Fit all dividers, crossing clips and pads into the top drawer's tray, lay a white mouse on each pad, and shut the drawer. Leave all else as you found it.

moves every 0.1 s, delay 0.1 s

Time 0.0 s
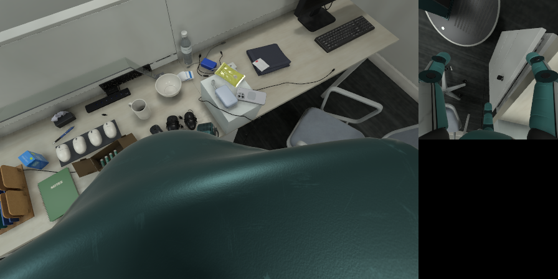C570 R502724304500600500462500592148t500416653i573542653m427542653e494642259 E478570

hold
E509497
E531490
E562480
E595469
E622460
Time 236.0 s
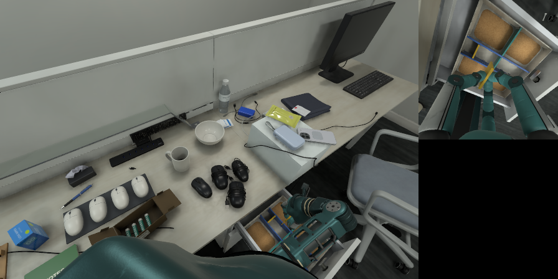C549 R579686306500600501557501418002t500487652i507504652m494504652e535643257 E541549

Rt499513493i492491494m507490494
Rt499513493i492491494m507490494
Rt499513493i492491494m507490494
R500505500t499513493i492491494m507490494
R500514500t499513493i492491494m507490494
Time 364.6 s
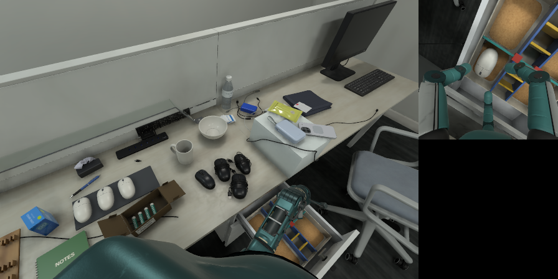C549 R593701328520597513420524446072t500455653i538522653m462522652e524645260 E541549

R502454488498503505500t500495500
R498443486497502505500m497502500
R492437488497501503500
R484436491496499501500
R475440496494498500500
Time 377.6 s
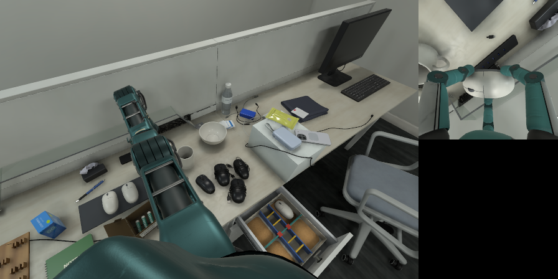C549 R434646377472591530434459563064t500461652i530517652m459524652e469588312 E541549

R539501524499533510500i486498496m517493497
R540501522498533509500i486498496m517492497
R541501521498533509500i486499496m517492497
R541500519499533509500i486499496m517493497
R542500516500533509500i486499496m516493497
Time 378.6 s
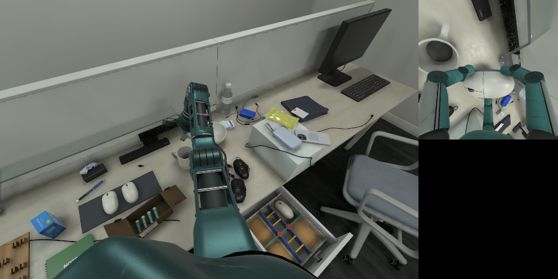C549 R479647394493587549546459579064t500461652i530517652m459524652e497602315 E541549

R551499490499532510500i486499496m517493497
R554498484499532510500i486499496m516493497
R556498477499532511500i486499496m517493497
R556498471499532512500i486499497m517493497
R555499466499531512500i486499497m517493497
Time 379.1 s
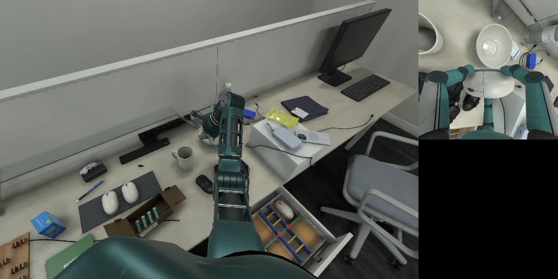C549 R508646385506588547589474537064t500461652i530517652m459524652e512617306 E541549

R554499460499530512500i486499496m516493497
R552499456499528512500i486499496m517493497
R550500453499527511500i486499497m517493497
R548501451499526510500i486499497m517493497
R545502450499525510500i486499496m517493497
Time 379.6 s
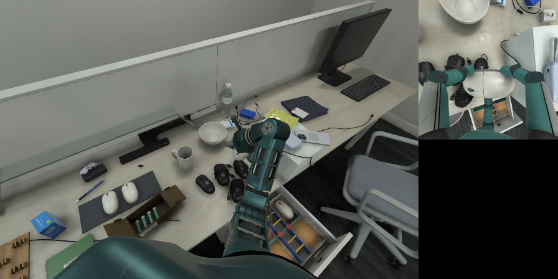C549 R539646359510590541598498480064t500461652i530517652m459524652e528633284 E541549

R543504448498525510500i486499496m517493497
R541507446497525509500i486499496m517493497
R540510446495525508500i486499497m517493497
R538515447494524508500i487499497m517493497
R537522449492525508500i487499497m517493497
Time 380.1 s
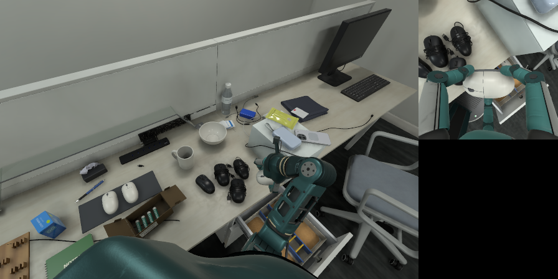C549 R561650330511594531578512438064t500461652i530517652m459524652e533641266 E541549

R535531454489525508500i486499497m517493497
R531540460487525508500i486499497m517493497
R525551469485524510500i486499497m517493497
R517559478485522511500i486499496m517493496
R507564486486520511500i486499496m517493496
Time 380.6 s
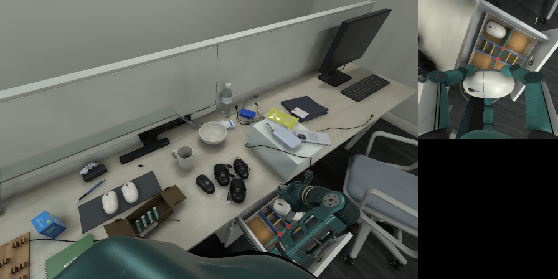C549 R575674310500600505541505409064t500461652i530517652m459524652e532644257 E541549

R498567491487519510500i486499496m517493496
R490568494488517510500i487499496m516494497
R485564495490515508500i487499496m516494497
R485555497493512505500i487499496m516494497
R487544500495508503500i487499496m517494497
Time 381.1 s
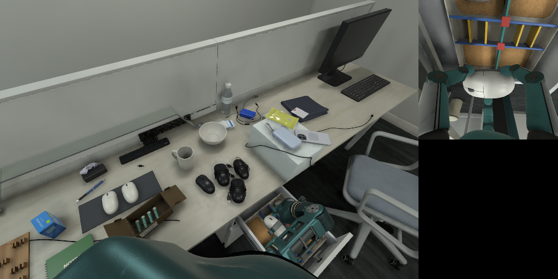C549 R570705305482598488513491401064t500461652i530517652m459524652e530644256 E541549

R491529502i487499497m517494497
R496515503i487499497m517494497
R498505502500500500500i487499497m517494497
Ri487499497m517494497
R500500500t499506498i487499497m517494497
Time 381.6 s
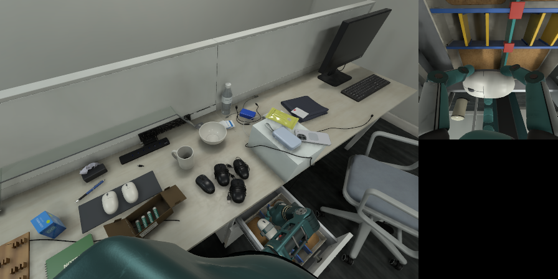C549 R567716306479597486508487401064t500461652i530517652m459524652e530644257 E541549

Rt499506498i487499497m517494497
R499502501i487499497m517494497
R497508504t499506499i487499497m517494497
R495516506t499506499i487499497m517494497
R493524509501500499500t499506499i487499497m517494497
R492527509t499506499i487499497m517494497
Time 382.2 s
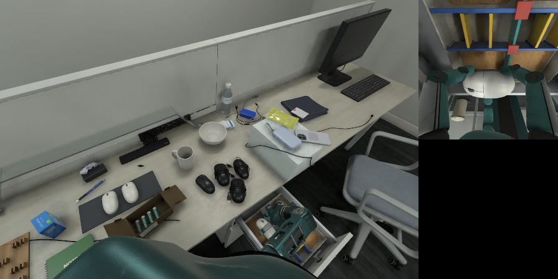C549 R566720308479597486509487401064t500461652i530517652m459524652e530644258 E541549

R494523506t499506499i487499497m517494497
R496517503t499506499i487499497m517494497
R497513500i487499497m517494497
R499511499t499506498i487499497m517494497
R499508499t499506498i487499497m517494497
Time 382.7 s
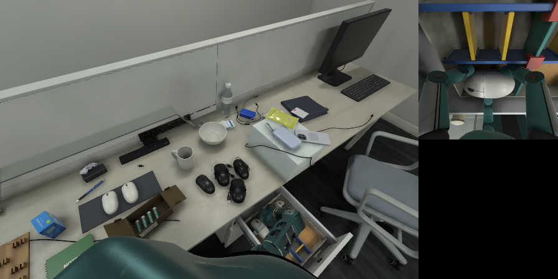C549 R563732310480597486509488401064t500461652i530517652m459524652e533642262 E541549

R499505499i487499497m517494497
R499503500t499506499i487499497m516495498
R499502499t500504499i491499498m511496498
Rt500501500i498500500m503499500
Rt500499500i501500500m499500500
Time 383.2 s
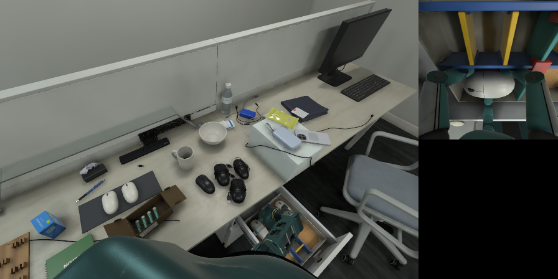C549 R563734310480597487508488401064t500461652i530518652m459524652e534641263 E541549

Rt500499500i501501500m499501500
Rt500498500i502501500m498501500
Rt500498500m497502500
Ri502501499
Ri502501499m496502500
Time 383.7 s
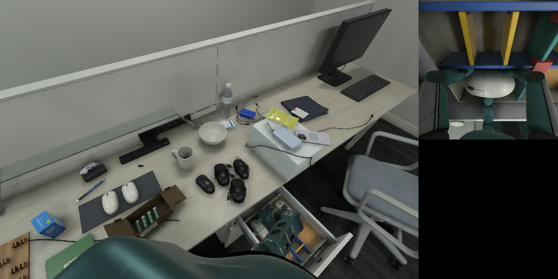C549 R563734310480597487509488401067t500459652i532518652m459524652e534641263 E541549

hold
Ri503502500m495503500
R500499499m494503500
R501495500
R502488501m494504500
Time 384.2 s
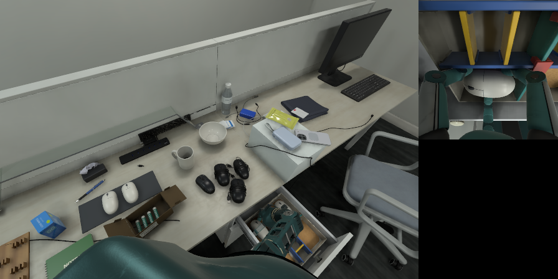C549 R563734310480597486509488401068t500458652i532519652m459524652e534641263 E541549

R504480502i503501500m495503500
R505474502t500499500i503501500m501500500
R505468501t500498500i504502500m504498500
R503465499m506497500
R502468498i502501501m506497501
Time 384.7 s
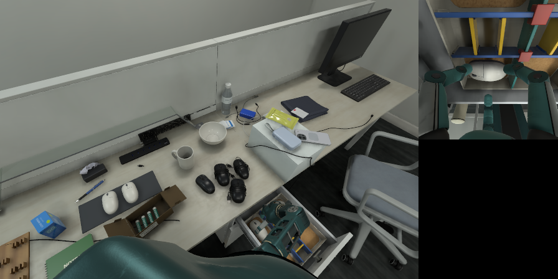C549 R565722311480597487508488401075t500457652i536521652m454526652e530643260 E541549

R501476498i501501501m505497501
R501488499
Rm502499500
hold
R500500500
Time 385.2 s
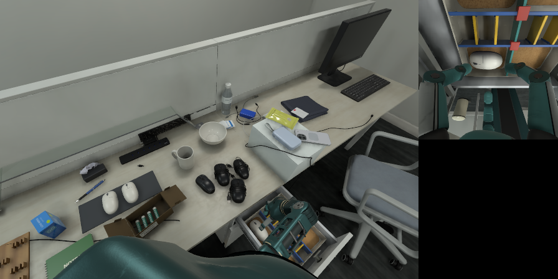C549 R565712310480597487508488401072t500456652i538522653m461523653e529644258 E541549

R500496498500501501500t500495501i504502500m497502500
R500486493501505503500t500494501i505503500m495503500
R500472488502508505500t500495500
R498455482503511507500
R494443480503511507500
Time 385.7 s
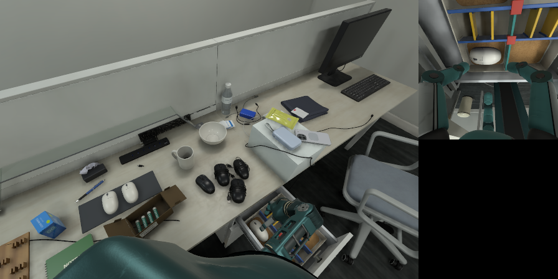C549 R565706308476596490502490401082t500451653i542524653m457525653e528645255 E541549

R489437484503507504500
R483437491502502500500
R474439499501498496500
R466443507502494493500
R457450513504490492500
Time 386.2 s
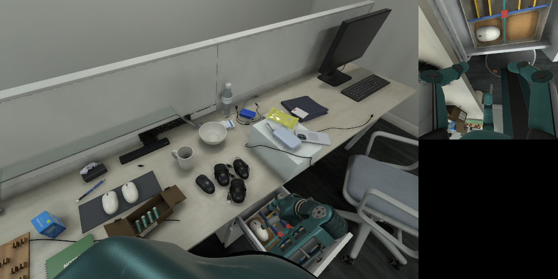C549 R558673302473596498493496400084t500450652i543525653m456525653e524647251 E541549

R449458516506487492500
R442468518508484494500
R437476519508482497500
R435485519507480500500
R434492518505479503500
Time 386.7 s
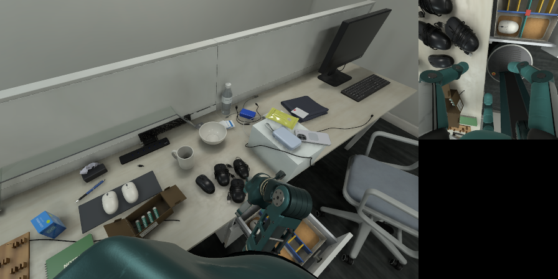C549 R527652311487599506521509403084t500450652i543525653m456525653e516647255 E541549

R433497517502479506500
R432499517500479507500
R431501516497479507500
R431502516495479506500
R430501516495479504500
